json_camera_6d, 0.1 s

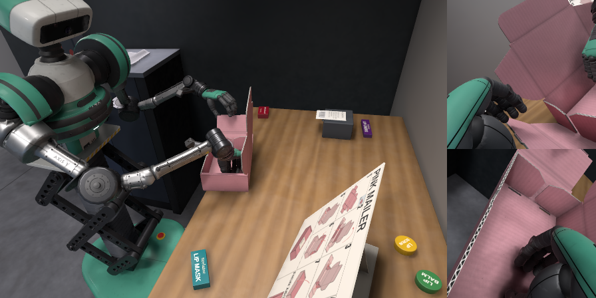R 17 90 981, 8 85 52, 30 -52 80, 32, tips 15 23 124, 21 70 125, 4 70 125, -12 71 122, -27 72 109. L 8 -135 1135, 47 88 10, -62 25 75, 49, tips 15 -14 124, 21 -78 125, 4 -78 125, -13 -78 122, -27 -80 109. Base. Camera 649, -9 -82 -57
{"right": {"position": [0.017, 0.090, 0.981], "rotation": [-0.950, -0.095, 0.296, 0.301, -0.519, 0.800], "gripper": 0.032, "thumb": [0.015, 0.023, 0.124], "index": [0.021, 0.070, 0.125], "middle": [0.004, 0.070, 0.125], "ring": [-0.012, 0.071, 0.122], "little": [-0.027, 0.072, 0.109]}, "left": {"position": [0.008, -0.135, 1.135], "rotation": [-0.627, 0.414, -0.659, -0.619, 0.248, 0.745], "gripper": 0.049, "thumb": [0.015, -0.014, 0.124], "index": [0.021, -0.078, 0.125], "middle": [0.004, -0.078, 0.125], "ring": [-0.013, -0.078, 0.122], "little": [-0.027, -0.080, 0.109]}, "base": [0.000, 0.000, 0.000]}

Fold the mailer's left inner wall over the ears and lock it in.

{"right": {"position": [0.018, 0.109, 0.989], "rotation": [-0.950, -0.098, 0.296, 0.305, -0.486, 0.819], "gripper": 0.040, "thumb": [0.016, 0.024, 0.124], "index": [0.021, 0.086, 0.127], "middle": [0.004, 0.070, 0.125], "ring": [-0.012, 0.070, 0.122], "little": [-0.028, 0.072, 0.109]}, "left": {"position": [0.008, -0.137, 1.099], "rotation": [-0.445, 0.419, -0.792, -0.731, 0.340, 0.591], "gripper": 0.047, "thumb": [0.016, -0.016, 0.124], "index": [0.021, -0.078, 0.125], "middle": [0.004, -0.078, 0.125], "ring": [-0.013, -0.079, 0.122], "little": [-0.027, -0.080, 0.109]}, "base": [0.000, 0.000, 0.000]}
